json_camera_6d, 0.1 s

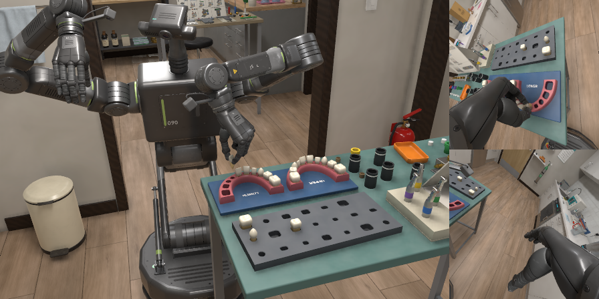R -362 -153 1019, 4 88 47, 15 46 -87, 96, tips 15 -12 123, 21 106 124, 4 106 125, -13 107 122, -28 104 102. L 21 25 1060, -9 78 61, -79 -44 44, 0, tips 15 -34 123, 17 -53 125, 6 -45 63, -10 -42 56, -22 -41 51. Base. Camera 617, -4 -88 -47
{"right": {"position": [-0.362, -0.153, 1.019], "rotation": [0.987, -0.107, 0.116, 0.153, 0.462, -0.874], "gripper": 0.096, "thumb": [0.015, -0.012, 0.123], "index": [0.021, 0.106, 0.124], "middle": [0.004, 0.106, 0.125], "ring": [-0.013, 0.107, 0.122], "little": [-0.028, 0.104, 0.102]}, "left": {"position": [0.021, 0.025, 1.060], "rotation": [-0.609, 0.442, -0.659, -0.788, -0.435, 0.436], "gripper": 0.000, "thumb": [0.015, -0.034, 0.123], "index": [0.017, -0.053, 0.125], "middle": [0.006, -0.045, 0.063], "ring": [-0.010, -0.042, 0.056], "little": [-0.022, -0.041, 0.051]}, "base": [0.000, 0.000, 0.000]}

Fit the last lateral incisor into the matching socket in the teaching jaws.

{"right": {"position": [-0.362, -0.153, 1.019], "rotation": [0.987, -0.106, 0.117, 0.153, 0.463, -0.873], "gripper": 0.096, "thumb": [0.015, -0.012, 0.123], "index": [0.021, 0.106, 0.124], "middle": [0.004, 0.106, 0.125], "ring": [-0.013, 0.107, 0.122], "little": [-0.028, 0.104, 0.102]}, "left": {"position": [0.022, 0.027, 1.061], "rotation": [-0.592, 0.480, -0.648, -0.788, -0.515, 0.338], "gripper": 0.000, "thumb": [0.016, -0.044, 0.120], "index": [0.018, -0.045, 0.121], "middle": [0.006, -0.045, 0.063], "ring": [-0.011, -0.042, 0.056], "little": [-0.021, -0.041, 0.052]}, "base": [0.000, 0.000, 0.000]}
